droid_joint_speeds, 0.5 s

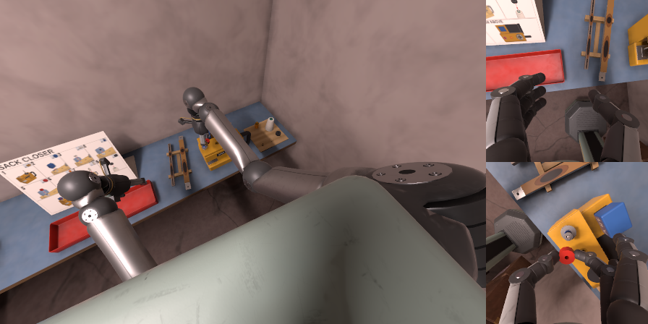R joints 36 -11 -9 70 -12 -107 49, 640 -73 234, 1 0 -100, 91 -42 1, 20, tips 0 -20 144, 23 78 145, 0 17 146, -23 77 145. L joints 3 -7 11 121 -2 -100 75, 524 264 253, 40 -4 -92, -9 -100 1, 68, tips 0 44 145, 23 -42 147, 0 -42 147, -23 -42 147. Torso joints 930. Base. Camera 118 -27 842, 47 -22 -85, -41 -91 0

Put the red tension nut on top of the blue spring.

[0.02, 0.00, -0.01, -0.04, 0.01, 0.02, 0.01, 0.96, 0.000, 0.000, 0.000, 0.000, 0.000, 0.000, 0.000, 0.000, 0.000, 0.000, 0.000, 0.000, 0.00, 0.00, 0.00, 0.00, 0.00, 0.00, 0.00, 0.45, 0.000, 0.000, 0.000, 0.000, 0.000, 0.000, 0.000, 0.000, 0.000, 0.000, 0.000, 0.000, 0.000, 0.000, 0.000, 0.000]
